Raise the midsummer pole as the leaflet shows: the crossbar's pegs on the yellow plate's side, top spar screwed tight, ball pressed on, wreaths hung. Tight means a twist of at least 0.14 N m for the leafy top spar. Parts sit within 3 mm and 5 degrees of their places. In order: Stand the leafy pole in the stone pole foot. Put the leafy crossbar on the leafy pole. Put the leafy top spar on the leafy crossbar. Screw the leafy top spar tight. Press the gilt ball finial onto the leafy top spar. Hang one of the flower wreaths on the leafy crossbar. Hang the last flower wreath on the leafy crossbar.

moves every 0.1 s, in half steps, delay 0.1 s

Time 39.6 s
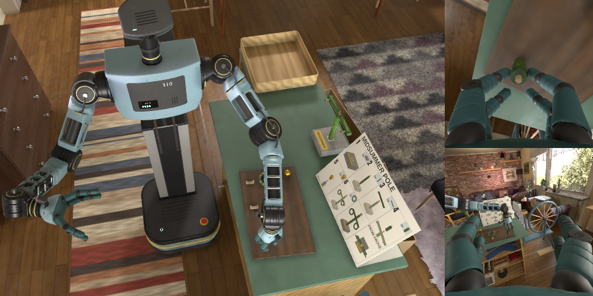C554 R398756379599507486486511402111t519434631i519566631m481566631r481434631e349790453 L538847394500600500583500556021t519518631i519481631m481480631r481519631e530772467

Lt500499500i500501500m500504500r500495500
Lm500504500r500495500
Lm500504500r500495500
Lm500504500r500495500
Lm500501500r500495500
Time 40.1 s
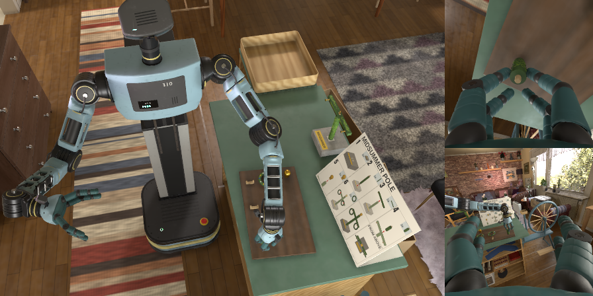C554 R398756379599507486486511402111t519434631i519566631m481566631r481434631e349790453 L538847394500600500583500556020t519517631i519481632m481485631r481512631e530772467

Lm500498500r500495500
Lr500495500
Lt500496498i500505498m500503499r500497498
Lt500490496i500515494m500514495r500489494
Lt500485494i500523490m500522490r500482489
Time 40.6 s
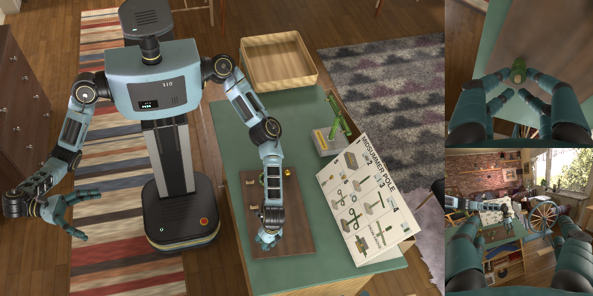C554 R398756379599507486486511402111t519434631i519566631m481566631r481434631e349790453 L538847394500600500583500556018t519516631i519482631m481486630r481505630e530772467

Lt500484494i500525489m500521490r500482489
Lt500485494
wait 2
L501478507500498500500
L506456515500494500500
L526438540500488500500
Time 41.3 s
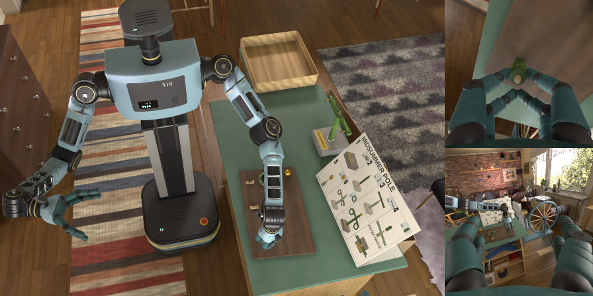C554 R398756379599507486486511402111t519434631i519566631m481566631r481434631e349790453 L538846394500600500582500557016t519515630i519483631m481492629r481502628e531772468

L547434568502480501500
L568434596503476502500
L579436612505472503500
L585440622507472504500
L586442624508470502500
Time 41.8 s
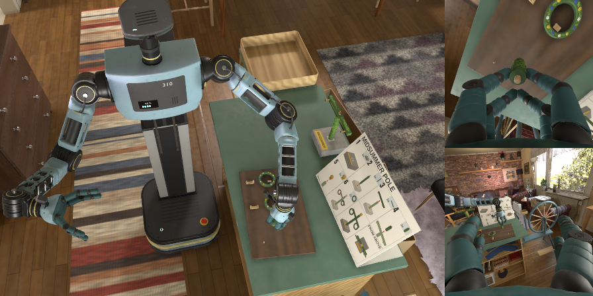C554 R398756379599507486486511402111t519434631i519566631m481566631r481434631e349790453 L550832410499600501573500569016t519515630i519483631m481492629r481502628e545768483

L587446625508470502500
L589446626508470502500
L589448626506470501500
L589446626506468501500
L588448628506468501500
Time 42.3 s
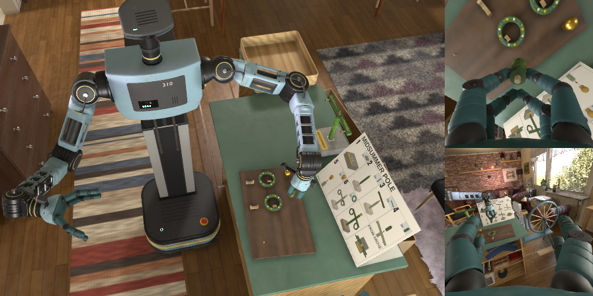C554 R398756379599507486486511402111t519434631i519566631m481566631r481434631e348790453 L569822436497600504556498583016t519515630i519483631m481492629r481502628e557755506

L587446627504468500500
L587446627505468498500
L587444627504468498500
L586444629504468498500
L584442628501466498500
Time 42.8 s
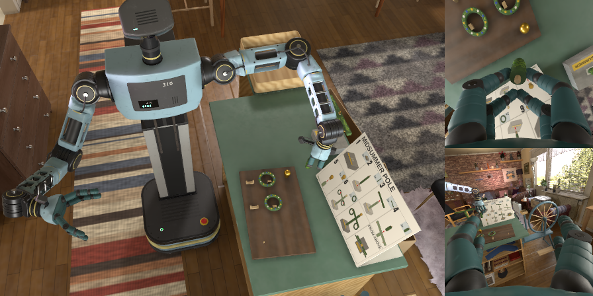C554 R398756379599507486486511402111t519434631i519566631m481566631r481434631e349790453 L588811463496600506536496593016t519515630i519483631m481492629r481502628e558730524

L583442630501466498500
L581442629499466497500
L578442629499468497500
L576442630498468496500
L574442629496468495500
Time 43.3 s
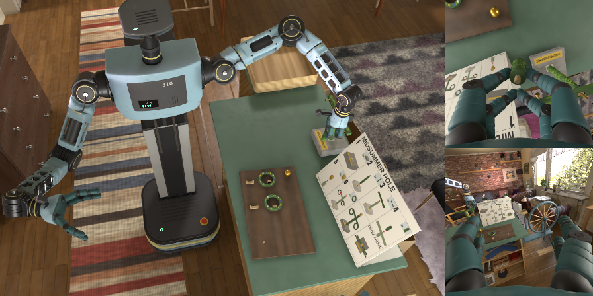C554 R398756379599507486486511402111t519434631i519566631m481566631r481434631e348790453 L606799489496600504512496599016t519515630i519483631m481492629r481502628e552713533

L569444626494468494500
L560452617494470494500e507528511
L551462605494472494500
L539482584493476496500
L527498566495478497500
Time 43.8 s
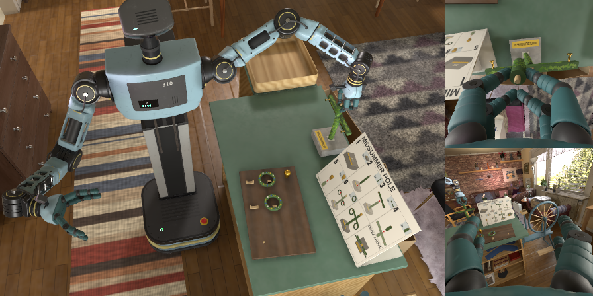C554 R398756379599507486486511402111t519434631i519566631m481566631r481434631e349790453 L620789514498600498490501599016t519515630i519483631m481492629r481502628e548710540

L514506540
hold
L497502505501498498500
hold
hold
